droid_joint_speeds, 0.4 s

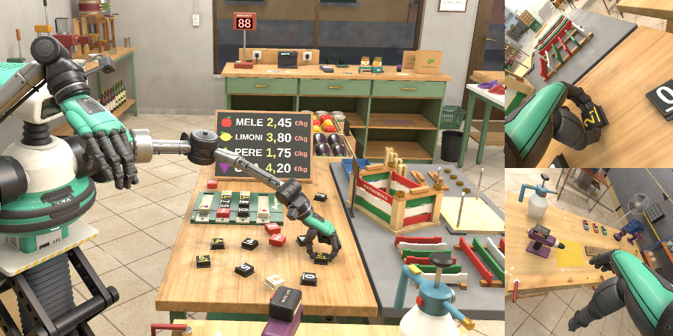R joints 123 35 -66 83 -101 107 -136, 516 -153 462, 0 0 -100, 100 0 0, 96, tips 15 -12 123, 21 106 124, 4 106 125, -13 107 122, -28 104 102. L joints 85 64 -91 68 63 -47 45, 620 507 18, 1 0 -100, -89 -46 -1, 35, tips 15 -23 124, 23 -73 125, 6 -73 125, -10 -40 64, -21 -39 58. Torso joints 248. Base. Camera 1191 -678 775, -54 77 -35, 82 58 2

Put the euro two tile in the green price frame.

[0.00, 0.00, 0.00, 0.00, 0.00, 0.00, 0.00, 0.00, 0.000, 0.000, 0.000, 0.000, 0.000, 0.000, 0.000, 0.000, 0.000, 0.000, 0.000, 0.000, 0.000, 0.000, 0.000, 0.10, 0.15, 0.10, 0.14, 0.18, -0.09, -0.36, 0.79, -0.001, -0.009, -0.003, -0.001, 0.009, -0.001, 0.000, 0.007, -0.002, 0.001, 0.000, -0.010, 0.001, -0.003, -0.006, 0.000, 0.000, 0.000, 0.000]
